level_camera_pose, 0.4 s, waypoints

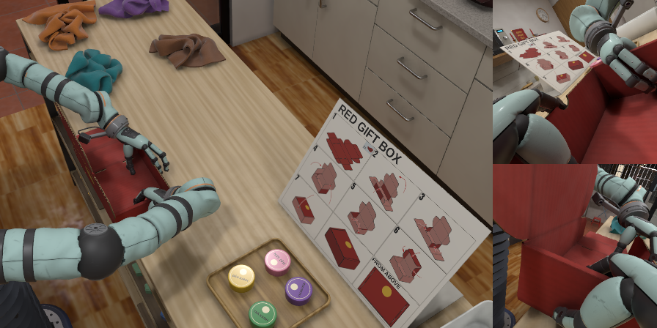R -242 1026 774, -50 85 -16, -51 -14 85, 14, tips 16 27 103, 18 53 104, 4 53 103. L -244 1017 914, 25 88 -41, -90 37 24, 76, tips 13 4 103, 17 -79 106, 4 -90 105. Base. Camera 1897, 0 74 68, 100 0 0
R439756443450585484449486585014t500500500i500500500m500500500 L439754479525588459410537524076t500500500i500500500m500500500 B500500500

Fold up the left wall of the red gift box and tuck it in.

R442745445451586486452488587001t496507497i500505500m500504501 L440758479527587458411538523075t504501500i500504501
